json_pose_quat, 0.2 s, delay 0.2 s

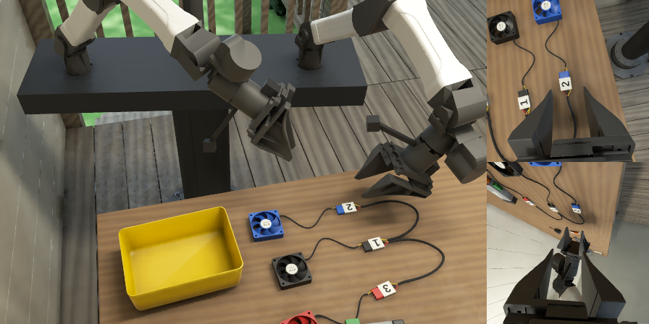R 471 194 136, 34 81 -48, -94 24 -25, 43. L 506 344 69, 6 -52 -85, -100 -6 -4, 47. Camera 1116 80 808, -68 3 -74, 4 100 0
{"right": {"position": [0.471, 0.194, 0.136], "rotation": [0.460, -0.575, 0.641, 0.217], "gripper": 0.043}, "left": {"position": [0.506, 0.344, 0.069], "rotation": [0.174, 0.696, -0.665, 0.210], "gripper": 0.047}}

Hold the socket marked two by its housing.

{"right": {"position": [0.473, 0.207, 0.140], "rotation": [0.472, -0.592, 0.613, 0.225]}, "left": {"position": [0.515, 0.338, 0.069], "rotation": [0.189, 0.720, -0.633, 0.213]}}
